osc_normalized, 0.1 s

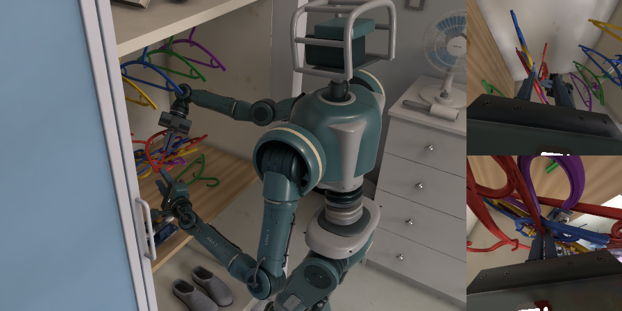R 601 80 202, -9 68 -73, -80 -48 -35, 4. L 503 214 196, 90 -39 20, -29 -20 94, 36. Base. Camera -388 1065 1084, 48 -68 -55, -82 -57 -1

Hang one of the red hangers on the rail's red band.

[0.000, 0.000, 0.000, 0.000, 0.000, 0.000, 1.00, 0.056, -0.022, 0.021, 0.005, 0.015, 0.000, 0.34, 0.000, 0.000, 0.000]
